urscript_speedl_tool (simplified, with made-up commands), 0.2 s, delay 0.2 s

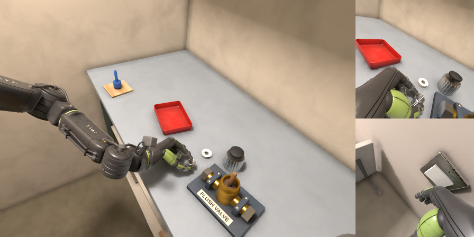R 283 147 104, 61 7 79, 78 -25 -58, 96, tips 15 -12 123, 21 106 124, 4 106 125, -13 107 122, -28 104 102. L 61 510 367, 82 56 -13, -15 -1 -99, 9, tips 16 -30 124, 15 -63 125, 7 -45 65, -10 -42 58, -22 -40 53. Camera 1359, 4 67 74, 100 -6 0

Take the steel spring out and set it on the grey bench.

right: speedl(in_tool([0.000, 0.000, 0.000, 0.00, 0.00, 0.00]), a=5)
right: rq_move(0)
right: set_thumb([0.000, 0.000, 0.000])
right: set_index([0.000, 0.000, 0.000])
right: set_middle([0.000, 0.000, 0.000])
right: set_ring([0.000, 0.000, 0.000])
right: set_little([0.000, 0.000, 0.000])
left: speedl(in_tool([0.000, 0.000, 0.000, 0.00, 0.00, 0.00]), a=5)
left: rq_move(218)
left: set_thumb([0.000, 0.025, 0.000])
left: set_index([-0.003, -0.020, 0.001])
left: set_middle([0.000, 0.000, 0.000])
left: set_ring([0.000, 0.000, 0.000])
left: set_little([0.000, 0.000, 0.000])
